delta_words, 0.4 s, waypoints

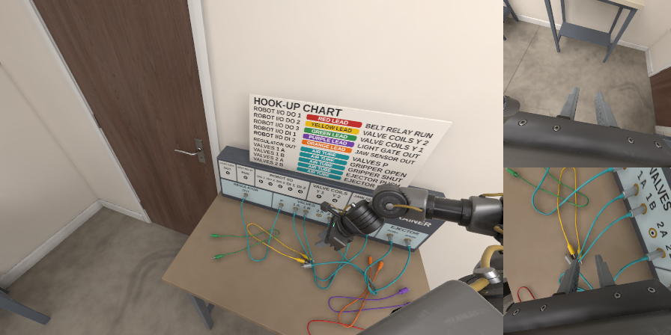R 246 664 387, -34 92 19, 48 -1 88, 30. L -625 585 -255, -63 73 25, 37 0 93, 30. Base. Head -21 40. Camera 1627, 0 64 77, 100 0 0

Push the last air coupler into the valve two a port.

R left 25 down 10 near 41 tipnear 1 ccw 28 tipright 2 close 1 L right 0 tipaway 1 B500500500
